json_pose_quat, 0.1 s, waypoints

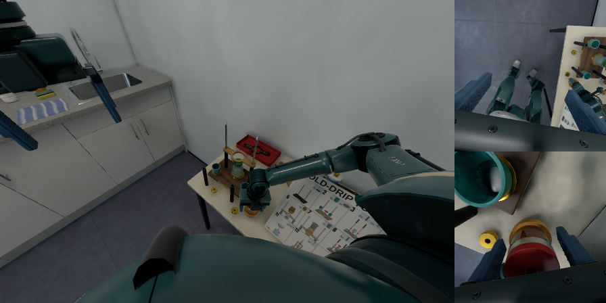R 343 -213 41, 0 1 -100, -32 -95 -1, 76. L 388 152 514, 0 0 -100, 33 -94 0, 110. Base. Head -18 45. Camera 106 -26 666, 67 -22 -71, -32 -95 0
{"right": {"position": [0.343, -0.213, 0.041], "rotation": [0.003, -0.987, 0.160, 0.001], "gripper": 0.076}, "left": {"position": [0.388, 0.152, 0.514], "rotation": [0.002, 0.986, 0.169, 0.001], "gripper": 0.110}, "base": [0.000, 0.000, 0.000], "head": [-0.321, 0.784]}

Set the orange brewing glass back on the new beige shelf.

{"right": {"rotation": [0.003, -0.987, 0.160, 0.000], "gripper": 0.069}, "left": {"position": [0.389, 0.152, 0.514], "rotation": [0.002, 0.986, 0.168, 0.001]}, "head": [-0.337, 0.772]}
